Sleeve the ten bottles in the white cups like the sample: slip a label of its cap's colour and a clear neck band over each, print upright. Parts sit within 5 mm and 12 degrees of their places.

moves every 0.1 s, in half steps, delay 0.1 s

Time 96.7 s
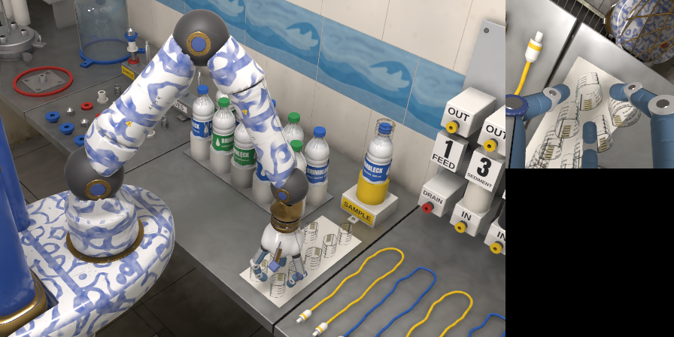C539 R525741457499600500428500570052t500466647i529517647m471517647e484612476

hold
R502512499500504500500t500503500i497498500m503498500
R504524498500508500500t500505500i495497500m505497500
R504526498500506500500t500505500i495497500
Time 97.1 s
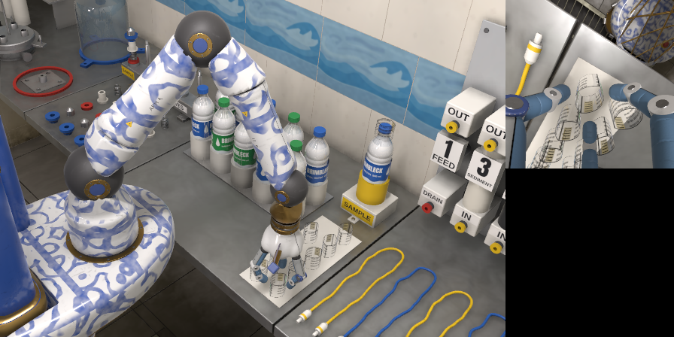C539 R526744457500600500430500572046t500469647i527515647m473516647e486614475

R501522502t500505500i495497500m505497500e510506481
R499514503t500505500i495497500m505497500e504502482
Rt500505500i495497500m505497500e500498491
Rt500505500i495497500m505497500
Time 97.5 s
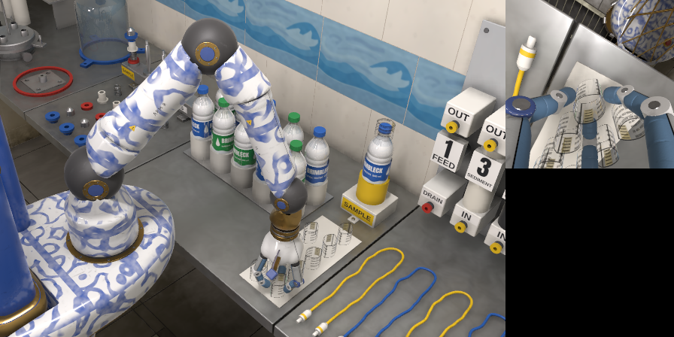C539 R525747457500600500431500573035t500475647i522512647m478513647e488615473

R504496503t500502499i496498498m503498499
R502476504t500502499m503498498e479480491
R500450509e460466492
R496430527t500503499
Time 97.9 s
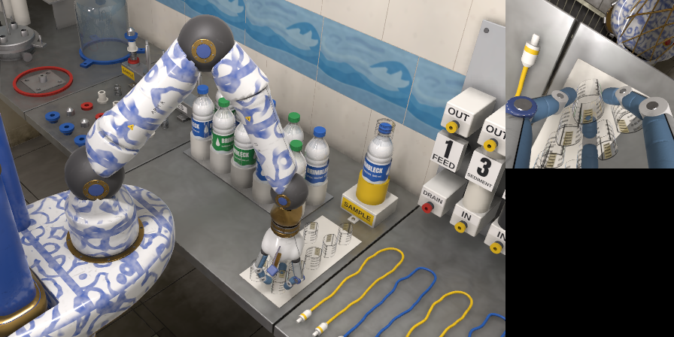C539 R526741458500600500431500573033t500475647i521512647m479512647e483611473

R493420551
R489422569
R488430579
R486438589
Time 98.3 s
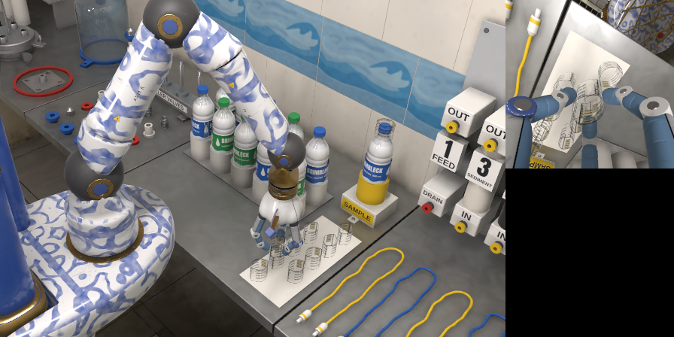C539 R523724472500600500431500573033t500475647i521512646m478512647e468603477

R486442593
R485446596
R483450595500500500500
R482450598
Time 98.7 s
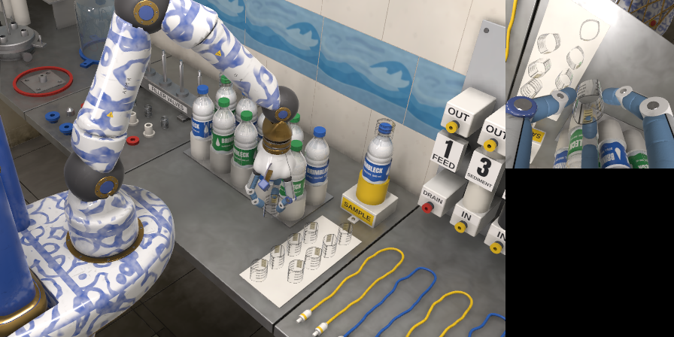C539 R519711492501600500431501573033t500475647i521512646m479512647e457599479

R484450597i498498499
R483452595
R482452593
R479450593
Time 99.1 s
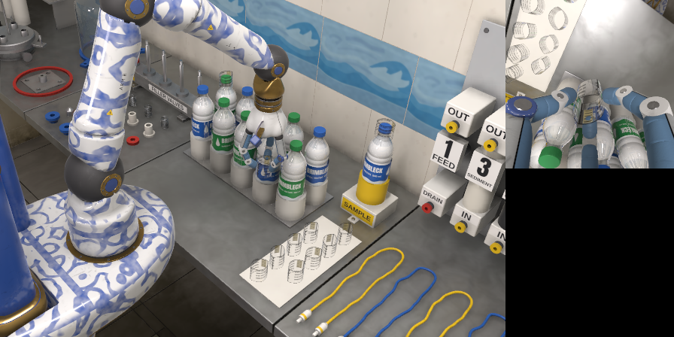C539 R515700513501600500431501573033t500475647i521512647m479512646e452598482

R477450594
R480458599
R483470604
R486484607e504518550
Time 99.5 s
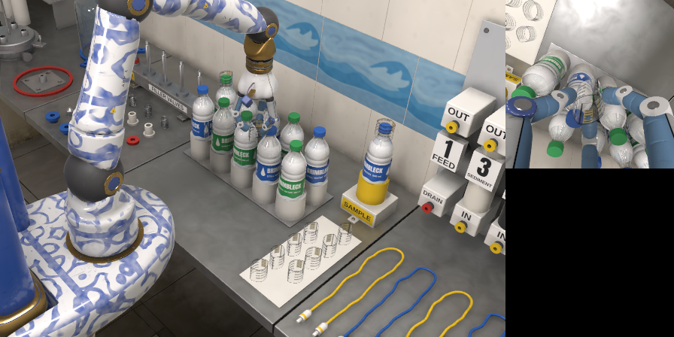C539 R510690535500600500431501573033t500475647i521512647m479512646e452599488

R490492609
R492496613
R494498612
R493500610
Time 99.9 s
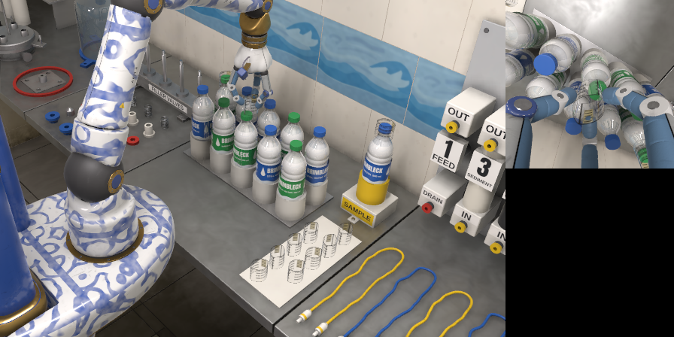C539 R508688559500600499431501573033t500475647i521512647m479512646e455607502

R493502610
R497504601
R498506587
R498506564
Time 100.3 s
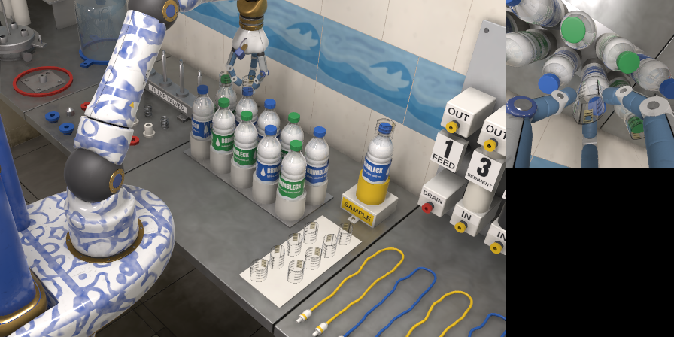C539 R506688580500600499431500573033t500475647i521512647m479512646e459618516

R500508543
R503506523
hold
hold
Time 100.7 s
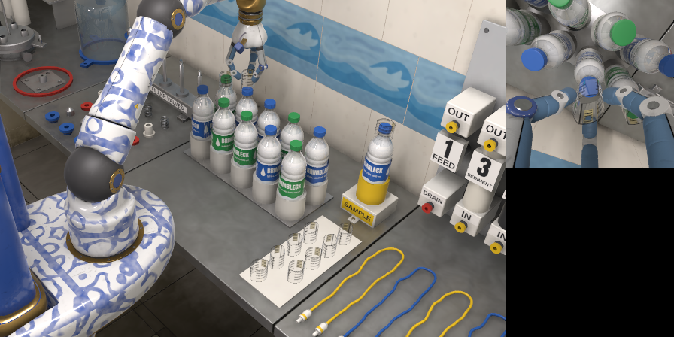C539 R506689586500600500431500573033t500475647i521512647m479512646e460623520

hold
R501508502
R501516502
R503522501
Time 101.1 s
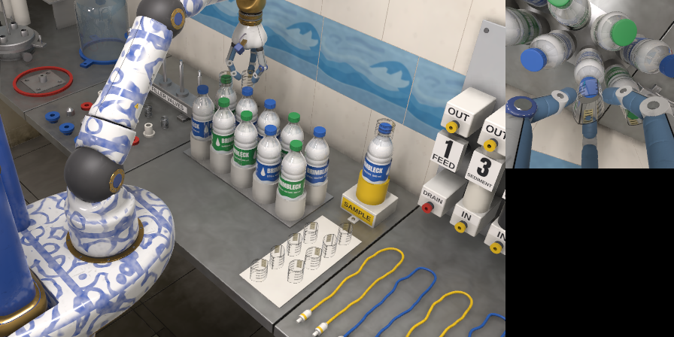C539 R506690586500600500431500573033t500475647i521512647m479512646e460622520

R503526501m502498499
R503530501
R502532504
R501528502
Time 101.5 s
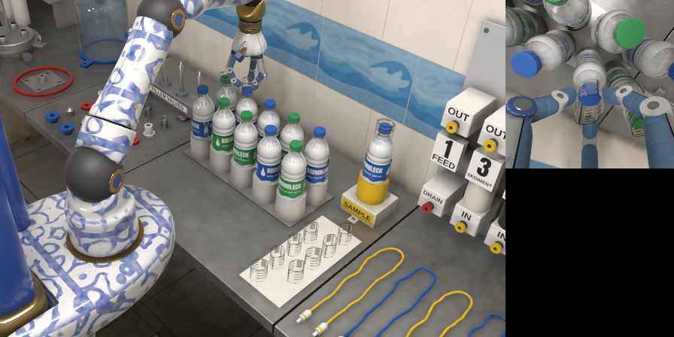C539 R506696586500600500431500573034t500475647i521512646m479512646e461623520

R501522502
hold
hold
hold
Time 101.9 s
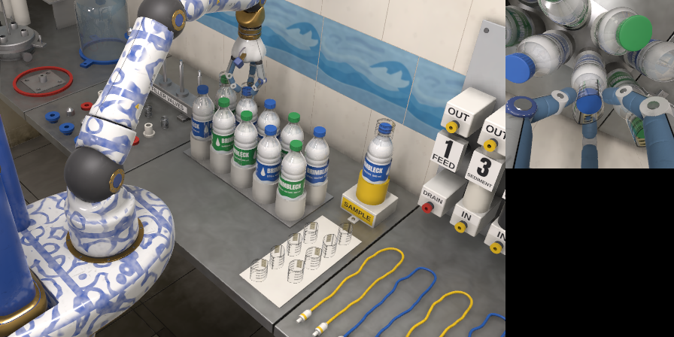C539 R506698586500600500431500573034t500475647i521512647m478512646e461623521

Rt500502500i499499500m501499500
R503500501t500499500i499500500m501500500
R503494501i501500500m499500500
R503484501t500498500i502501500m498501500
R504470500t500498500m498501500
R511458494498502501500t500497500i503502500m497502500
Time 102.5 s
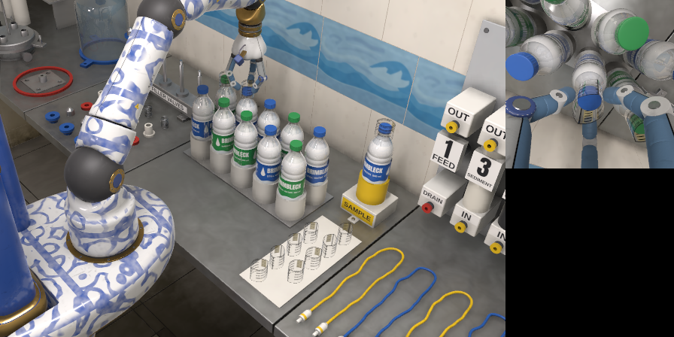C539 R506695585500600500431500573038t500472647i523513647m477513647e461623520

R525456475498506501500t500493500i506504500m494504500
R541460453500508500500m495503500
R554464435500514500500t500496499e504468464
R562468429500520500500t500499499i502501500e506472465
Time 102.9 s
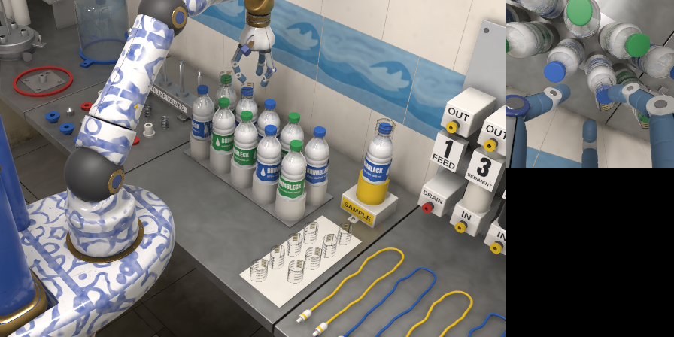C539 R513685576500600500436500577051t500466647i528516647m471517647e462618514

R565474427498522501500
R567480426498522501500
R570490427500522500500
R572502426500522500500
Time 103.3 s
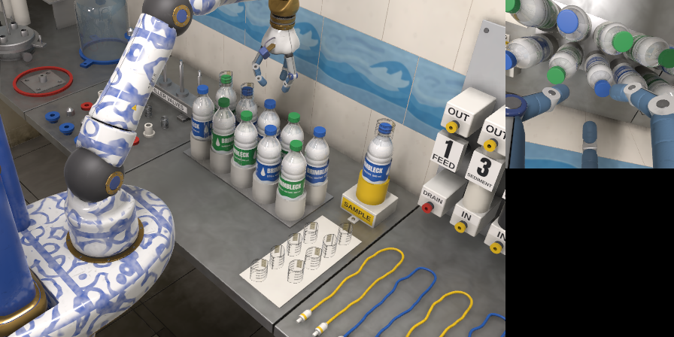C539 R528680559500600500450500587051t500466646i529517647m471517647e467615507

R570518427500522500500
R568532428498522501500
R565542430497522499500
R561552431499524498500
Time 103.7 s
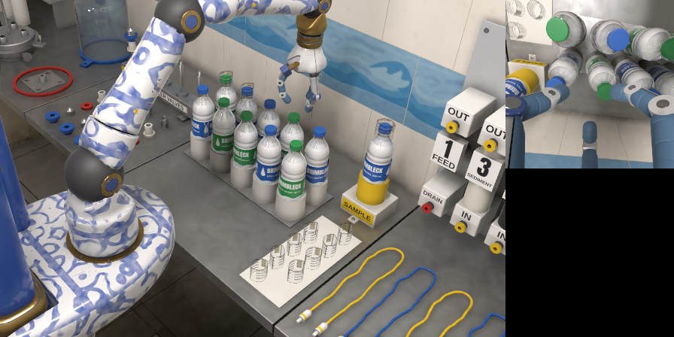C539 R542686543500600500466500594052t500466646i529517647m471517647e473616503

R552558432500524500500
R549562431500522500500e522510491
R548566432499522498500
R545568435499522498500
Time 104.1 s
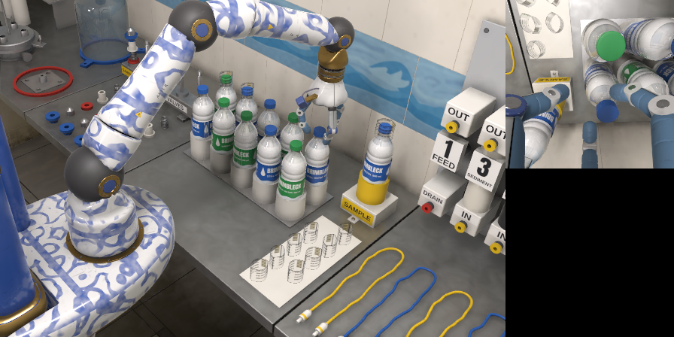C539 R553699527500600500482500598052t500466646i529517647m471517647e480619501

R542568435500522500500
R541570436500522500500
R537576437499522498500
R535580438499522498500
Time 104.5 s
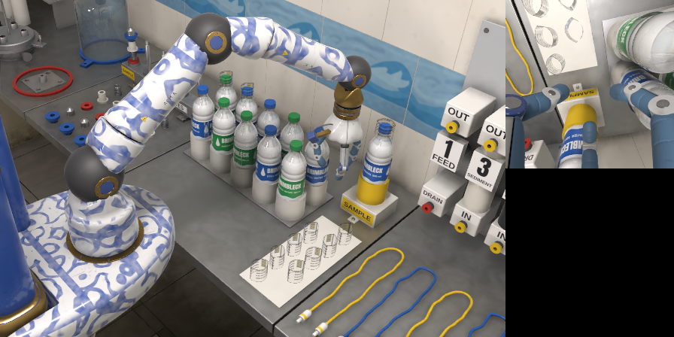C539 R562715513500600500499500600052t500466646i529517647m471517647e488625498

R533580442500522500500
R529582448500518500500
R524580460499510498500
R517572473499504498500
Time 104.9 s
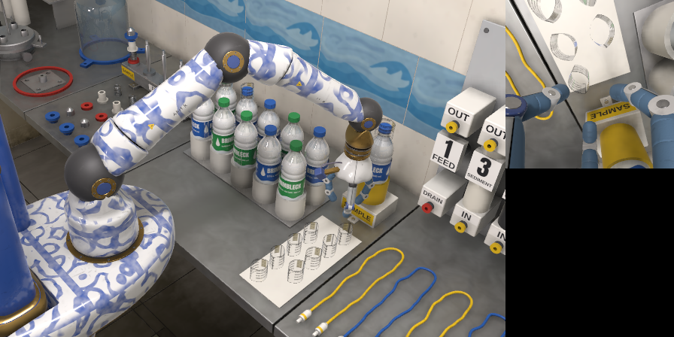C539 R568733501500600500512500599052t500466646i529517647m471517647e496634495

R510554485
R506538494
R502520499
R501508502
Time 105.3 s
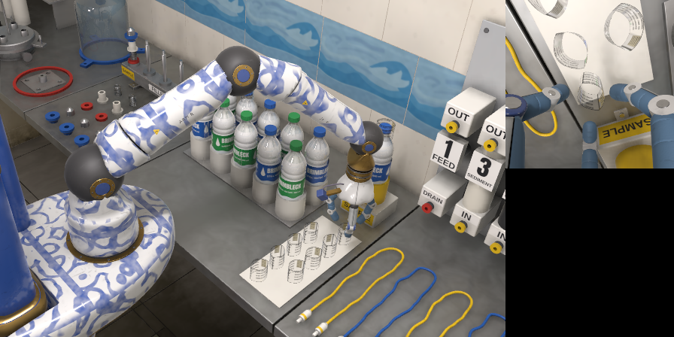C539 R569741499500600500512500599052t500466646i529517647m471517647e500638494

hold
hold
R500512500t500502500i497498500m503498500
R500524500t500505500i495497500m505497500
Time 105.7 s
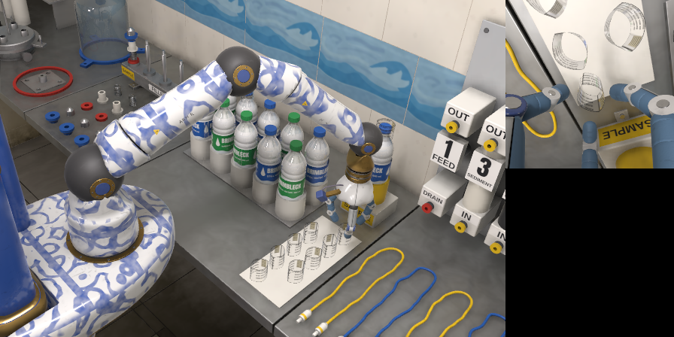C539 R569742499500600500512500599050t500466646i529517647m472516647e500639495

R502528499
R503524501500498500500t500505500i495497500m505497500e503510505
R501514502t500504500i495497500m505497500
R501506502t500504500i495497500m505497500
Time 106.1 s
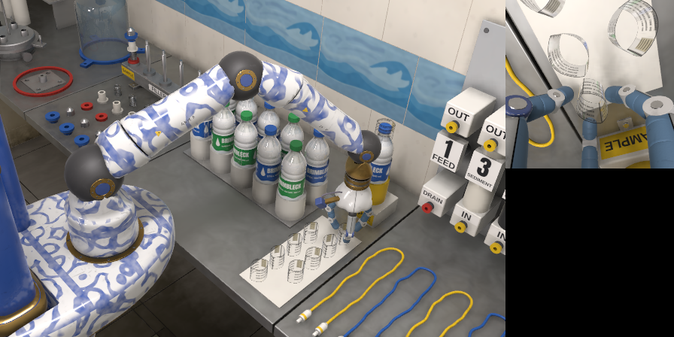C539 R569746499500600500511500599037t500473646i523513647m478513647e501641495

Rt500504500i495497500m505497500
R501498502t500501500i497499499m502499499
R502478504t500501499i496498498m503498498
R498454505
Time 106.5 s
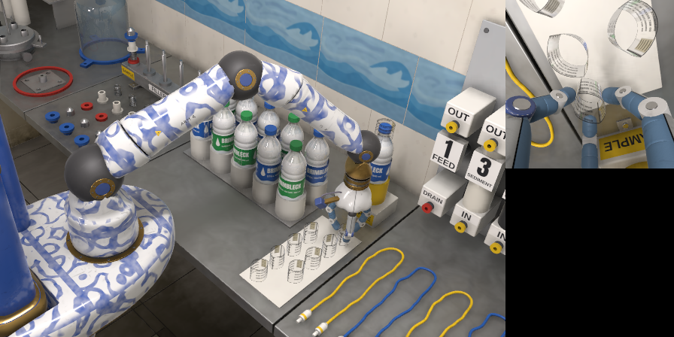C539 R569744499500600500511500599034t500473647i521512647m479512647e500640495

R489430517t500502499i497498498
R479414529m503499499
R470408538
R466412543
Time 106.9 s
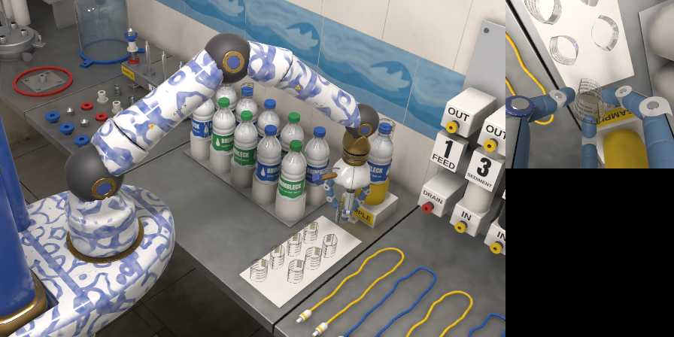C539 R564726504501600500511500599034t500473646i521512646m479511647e492629496

R464412548
R464416551
R461420555e450460513
R459424556
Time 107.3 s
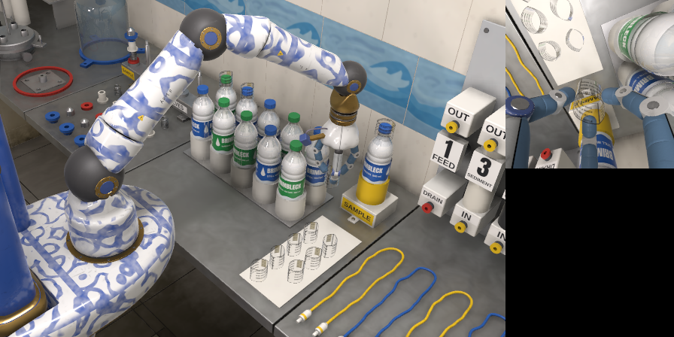C539 R555707515501600500512500599034t500473646i521512646m479512647e481619498

R459424560
R460426562
R460432566
R459436572
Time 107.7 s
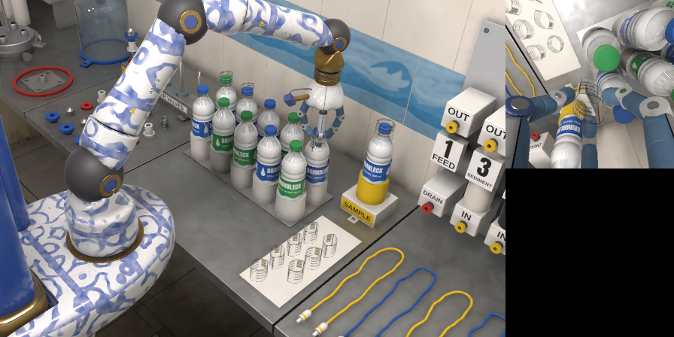C539 R546690528501600500512500599034t500473646i521512646m479512647e472613500

R457442577
R457450582498500501500
R456464587
R453480591
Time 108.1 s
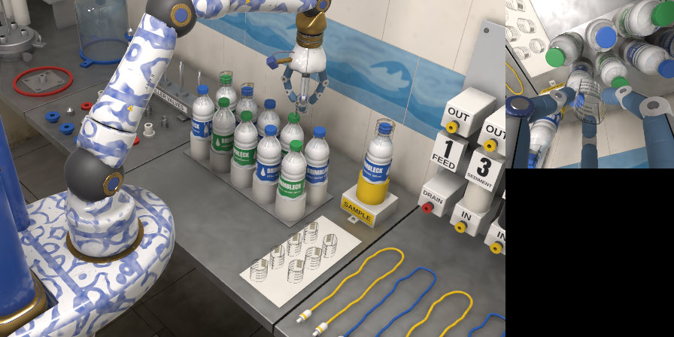C539 R536679546501600499512500599034t500473646i521512646m479512647e467613505

R453502591
R453522586
R457538577e479518534
R464544560i498499499e479514529
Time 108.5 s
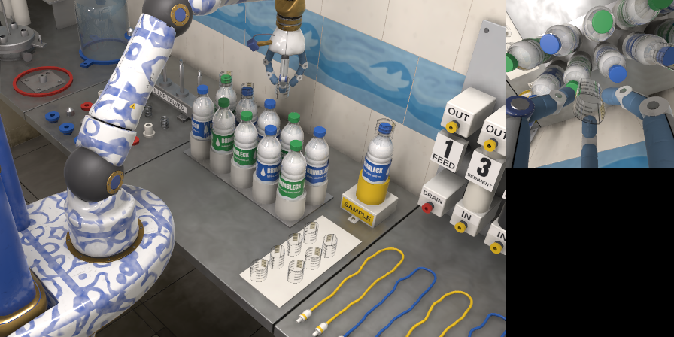C539 R525682564500600499512501599034t500473646i521512646m479512647e464618513

R476540540
R488532524
R495520512
hold
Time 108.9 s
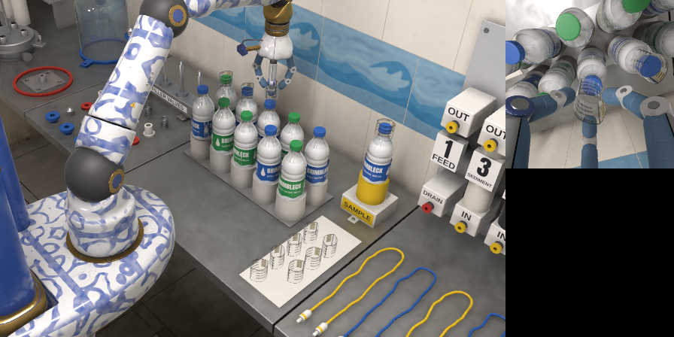C539 R521689570500600500512500599034t500473646i521512646m479512647e463620516

hold
hold
R504508503
R502514504
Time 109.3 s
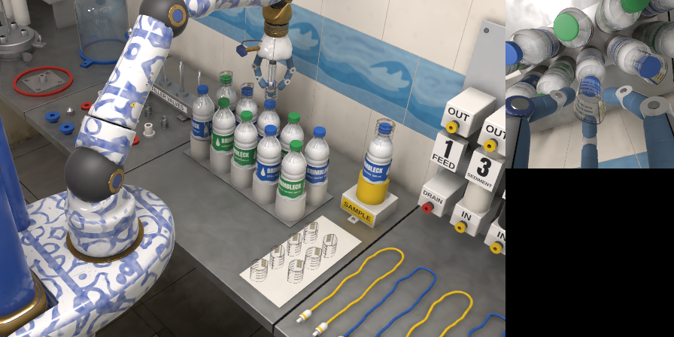C539 R521689570500600500512500599034t500473646i521512646m479512647e463620516

R502522504
R501528502
R503532501
R501532502
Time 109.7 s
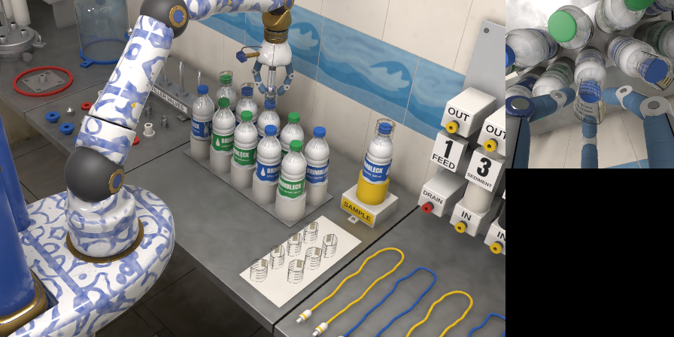C539 R521695570500600500512500599034t500473646i521512646m479512647e463621517

R501528502
R501522502
R503512501
hold
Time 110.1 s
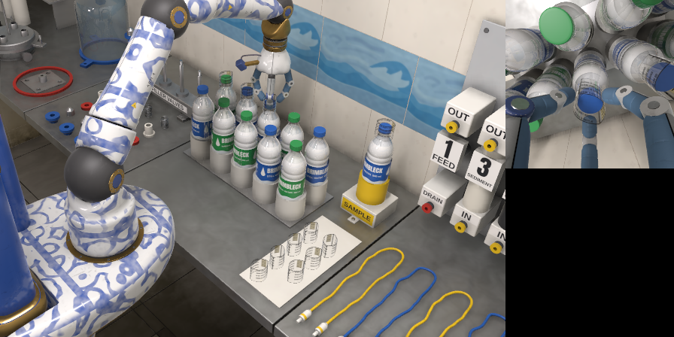C539 R521699570500600500512500599034t500473646i521512646m479512647e463622518

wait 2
Rt500501500i499499500m501499500
R504498503t500501500i499500500m501500500
R504492503t500499500i501501500m499501500
R501486502t500498500i502501500m498501500
